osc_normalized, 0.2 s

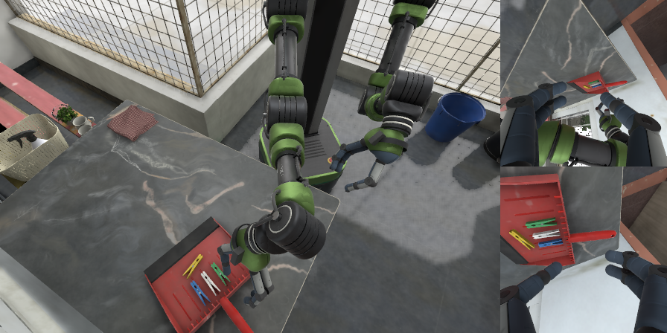R 786 -522 153, 40 -33 -86, 82 54 17, 60, tips 0 -39 137, 12 38 138, -12 38 139. L 612 -219 219, 13 -65 -75, 99 0 17, 49, tips 0 34 146, 12 -33 147, -12 -33 146. Camera 874 -507 767, -52 11 -84, 22 98 -1

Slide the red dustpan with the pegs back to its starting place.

[-0.001, 0.004, 0.005, 0.000, 0.000, 0.000, 0.06, 0.000, 0.000, 0.000, 0.000, 0.000, 0.000, 0.000, 0.000, 0.000, 0.000, 0.000, 0.000, 0.000, 0.000, 0.000, 0.21, 0.000, 0.000, 0.000, 0.000, 0.000, 0.000, 0.000, 0.000, 0.000]
